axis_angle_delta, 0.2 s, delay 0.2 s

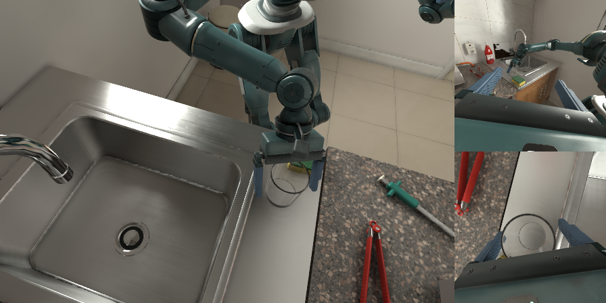R 541 -402 869, 46 -16 -87, -32 -95 0, 110. L 422 84 1094, -6 -100 -7, -99 7 -14, 110. Camera 683 -651 1367, -46 30 -84, 46 89 7

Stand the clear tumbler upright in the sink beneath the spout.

right position: 0.0 0.0 0.0; rotation: 0.14 -0.86 -0.49 0.1; gripper: 7.2
